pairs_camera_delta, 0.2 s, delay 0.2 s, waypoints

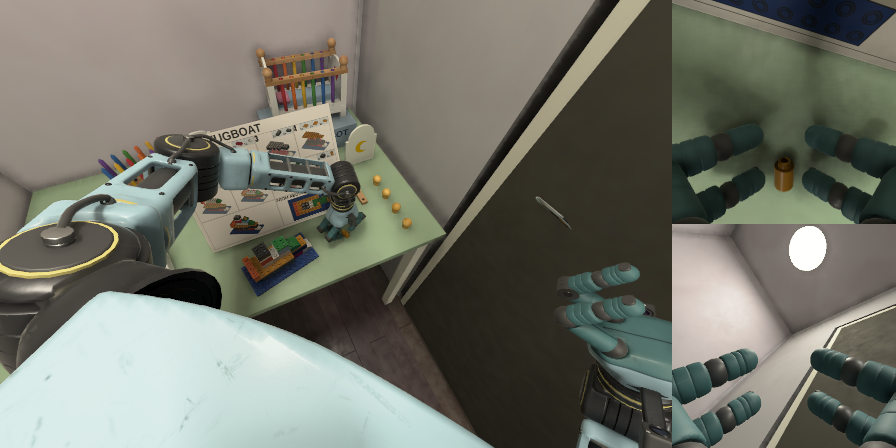R 264 45 197, -37 -78 -51, 75 8 -66, 34, tips 19 -25 109, 19 25 109, -19 25 110, -19 -25 110. L 16 21 771, 0 54 84, 79 -52 34, 26, tips 19 21 109, 19 -21 110, -19 -21 109, -19 21 109. Base. Head 29 57. Camera 660, 0 -54 -84

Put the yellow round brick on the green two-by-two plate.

R: position x=+0 y=+0 z=+0 rotation rx=-0.3 ry=-0.1 rz=-0.1 grip=+1 thumb thumb_x=+0 thumb_y=+0 thumb_z=+1 index index_x=+0 index_y=+0 index_z=+1 middle middle_x=+0 middle_y=+0 middle_z=+0 ring ring_x=+0 ring_y=+0 ring_z=+0 | L: position x=+0 y=+2 z=+4 rotation rx=+0.1 ry=+0.3 rz=+0.3 grip=-1 thumb thumb_x=+0 thumb_y=+0 thumb_z=+0 index index_x=+0 index_y=+0 index_z=+0 middle middle_x=+0 middle_y=+0 middle_z=+0 ring ring_x=+0 ring_y=+0 ring_z=+0 | base forward=+0 left=+0 turn_left=+0.0 | head pan=-0.2 tilt=+0.0
